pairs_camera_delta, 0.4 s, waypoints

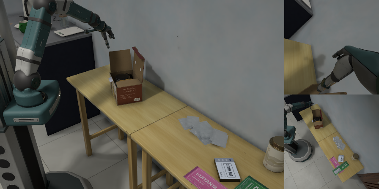R -199 -339 1718, 31 75 59, 21 -66 72, 71, tips 15 -12 123, 16 104 124, 6 44 74. Base. Camera 923, -1 -85 -53

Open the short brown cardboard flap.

position x=+50 y=+62 z=-75 rotation rx=+4.7 ry=+10.2 rz=+16.5 thumb thumb_x=+0 thumb_y=+0 thumb_z=+0 index index_x=+0 index_y=+2 index_z=+0 middle middle_x=+0 middle_y=-1 middle_z=+0
